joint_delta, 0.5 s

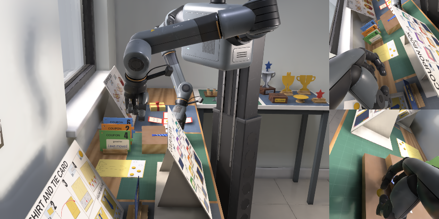R joints -31 72 -70 112 -83 -34 117, 75 -189 50, -2 3 -100, 89 46 -1, 4, tips 17 29 108, 25 55 110, 6 44 69, -13 40 61. L joints 85 69 -90 99 124 -67 -76, 540 205 334, 8 19 -98, 37 91 21, 10, tips 17 -28 107, 26 -65 109, 6 -44 74, -13 -40 67. Torso joints 830. Base. Camera 1070 1074 717, -55 -77 -32, -82 58 1

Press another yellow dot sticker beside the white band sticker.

R649477482567795573248497t501502498i500495498m500501496r500501498 L500500500499501499500501t501500500i500500500m500500500r500500500 B500500500
